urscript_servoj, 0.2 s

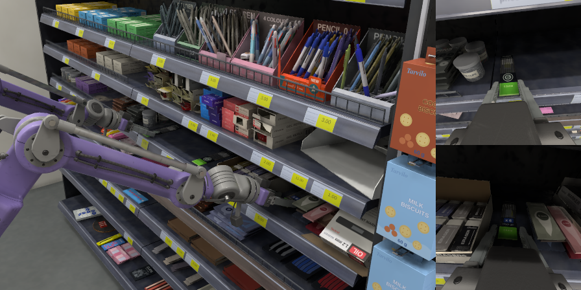R joints 12 32 109 31 21 -32, 732 -300 889, 88 -1 -47, -2 -100 0, 50. L joints 19 27 113 43 27 -47, 676 358 888, 87 0 -50, 0 -100 0, 42. Torso joints 210. Camera -53 -1053 1515, 55 74 -40, 80 -60 0
servoj([0.2082, 0.5616, 1.9073, 0.5392, 0.3639, -0.5663]) # right
rq_move(95) # right
servoj([0.3374, 0.4729, 1.9756, 0.7585, 0.4729, -0.8170]) # left
rq_move(123) # left
set_torso([0.210])

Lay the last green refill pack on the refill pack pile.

servoj([0.2071, 0.5689, 1.9067, 0.5368, 0.3627, -0.5636]) # right
rq_move(132) # left
